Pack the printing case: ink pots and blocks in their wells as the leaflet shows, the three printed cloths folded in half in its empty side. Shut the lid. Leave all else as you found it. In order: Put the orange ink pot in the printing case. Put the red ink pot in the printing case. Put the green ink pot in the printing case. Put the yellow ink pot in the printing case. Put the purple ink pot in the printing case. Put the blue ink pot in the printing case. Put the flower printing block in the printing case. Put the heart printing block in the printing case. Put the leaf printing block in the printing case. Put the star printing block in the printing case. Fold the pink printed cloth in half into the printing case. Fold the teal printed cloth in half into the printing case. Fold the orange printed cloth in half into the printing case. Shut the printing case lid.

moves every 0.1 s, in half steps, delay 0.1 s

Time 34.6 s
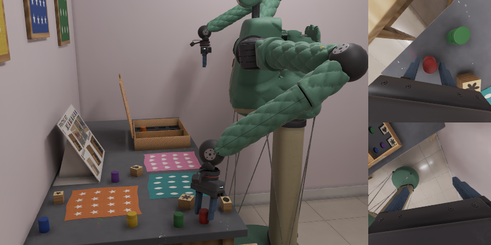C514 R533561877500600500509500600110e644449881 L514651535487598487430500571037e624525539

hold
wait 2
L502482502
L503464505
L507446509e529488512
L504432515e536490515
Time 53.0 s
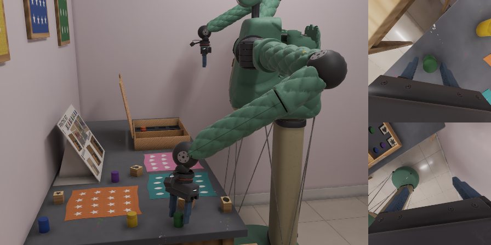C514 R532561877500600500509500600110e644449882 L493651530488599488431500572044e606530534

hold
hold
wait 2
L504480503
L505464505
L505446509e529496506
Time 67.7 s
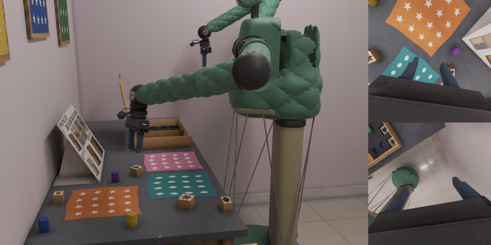C514 R533561878500600500509500600110e645449881 L449616603486599490442500582054e550530533

L509498394498492500505e564502493
L512496393498492500500e561504495
L511496397500492500500e555504498
L511496397500490500500e551500497
L511498398498492500505e543502498
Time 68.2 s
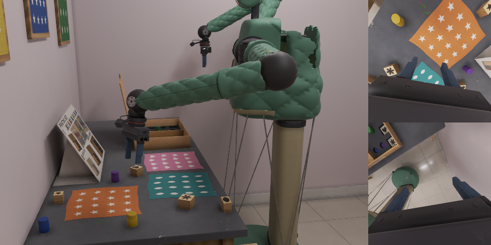C514 R532561877500600500509500600110e645450881 L451616573487599489436500577059e569530531

L511500395498492502500e540504500
L513502397500492502500
L515508409500494500500
L517516426498496500500
L519520442
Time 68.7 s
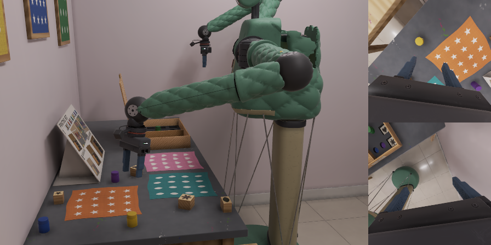C514 R533561877500600500509500600110e645449881 L454618546488599488431500572064e580531531

L517520454
L513514466e510506501
L511510477
L507502491
hold
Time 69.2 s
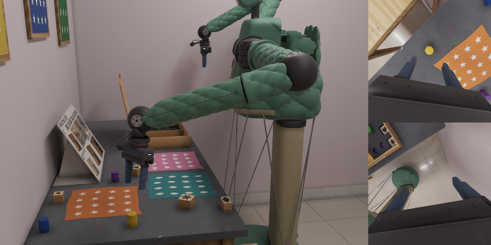C514 R532561877500600500509500600110e645449881 L458624535488599488431500572064e584531531

hold
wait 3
L501496504
hold
L501496504
hold
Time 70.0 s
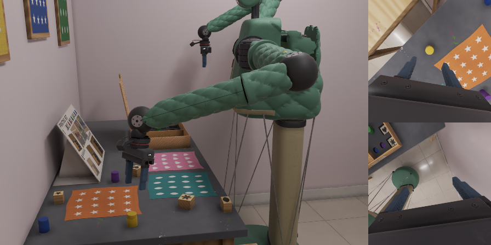C514 R532561877500600500509500600110e645449881 L458623535488598488431500572064e584531531

hold
L502510500
L500526498
L497542493
L495552491500500500497
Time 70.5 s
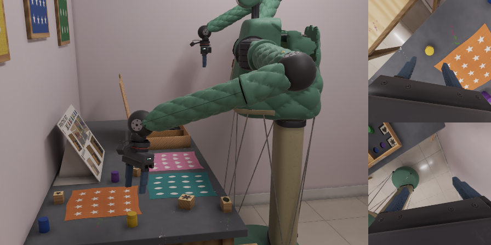C514 R533561877500600500509500600110e645449881 L457628535488598488431500572064e582531531

L495558493
L495556493
L497552495
L499544496
L499536496500500502500
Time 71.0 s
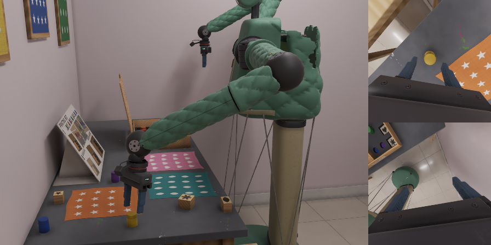C514 R532561877500600500509500600110e645449881 L455644533488599488431500572061e574531530

L498528498
L498520500
L498512500
L500504500
hold
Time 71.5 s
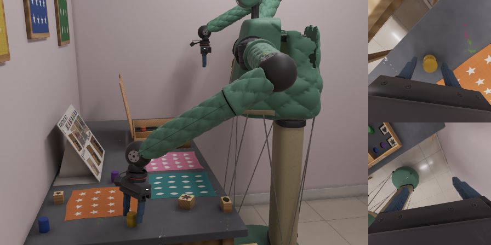C514 R532561877500600500509500600110e645449881 L455651532488598488431500572061e569531531

hold
L502496500500500500463
hold
L502496502
hold
hold
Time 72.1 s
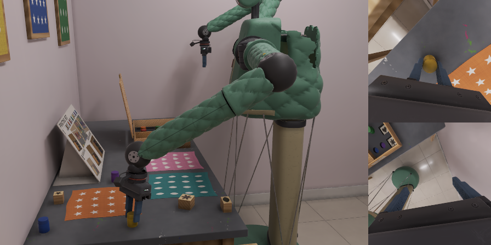C514 R532561877500600500509500600110e645449881 L455651532488599488431500572032e568531531

hold
hold
L502496500500500500490
hold
L502496502
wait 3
L504480503
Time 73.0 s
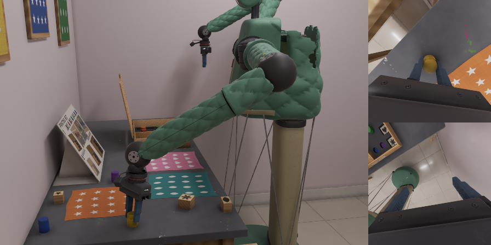C514 R532561877500600500509500600110e645449881 L455651532488599488431500572032e568531531

L505464505e520502501
L507446509e528506500
L506432515
L506420529
L505414547
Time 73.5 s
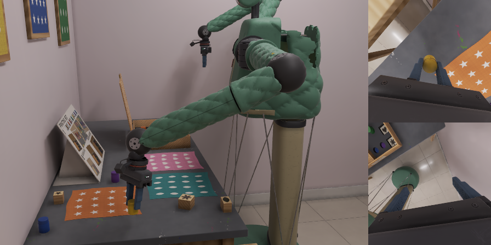C514 R533561877500600500509500600110e645449881 L456639534488598488431500572032e575531530

L500428573500504500500
L495452590500506500500
L491472602500506500500
L491486604500506500500e465504501
L490492608500508500500e460506500
